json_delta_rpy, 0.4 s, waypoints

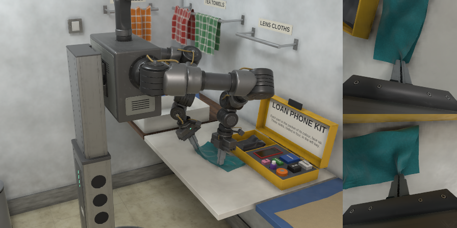R 413 -185 806, -10 -2 -99, 22 -98 -1, 2. L 386 -6 804, 40 -13 -91, -91 -20 -37, 2. Base. Camera -403 -1389 1648, 39 83 -39, 90 -43 1

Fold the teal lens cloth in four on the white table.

{"right": {"position": {"x": 0.4, "y": -2.0, "z": -0.2}, "rotation": {"roll": 0.0, "pitch": 0.0, "yaw": 0.1}, "grip": 0.05}, "left": {"position": {"x": 0.1, "y": 0.3, "z": 0.2}, "grip": 0.05}}
